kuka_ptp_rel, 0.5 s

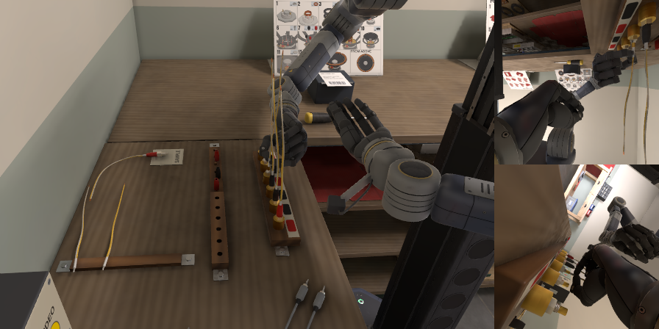R joints 97 60 -141 108 -30 41 -29, 313 -78 75, 75 63 -18, -65 76 -1, 0, tips 17 38 107, 19 51 109, 7 45 63, -10 43 56, -22 42 51. L joints -44 -40 11 127 97 -56 123, 199 -59 196, 34 -82 46, 48 57 66, 0, tips 15 -41 123, 22 -51 126, 4 -50 125, -12 -51 122, -27 -53 109. Torso joints 628. Base. Camera 466 542 493, -14 -82 -56, -99 15 3

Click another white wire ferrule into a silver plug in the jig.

R: PTP_REL {A1 0.23, A2 0.18, A3 -0.06, A4 0.26, A5 -0.15, A6 -0.11, A7 -0.21}
R: GRIP(0.1)
R: SET_thumb({thumb_x -0.7, thumb_y -10.9, thumb_z 9.3})
R: SET_index({index_x -3.1, index_y 10.8, index_z 9.3})
R: SET_middle({middle_x 0.0, middle_y -0.1, middle_z -1.2})
R: SET_ring({ring_x 0.0, ring_y 1.3, ring_z -2.1})
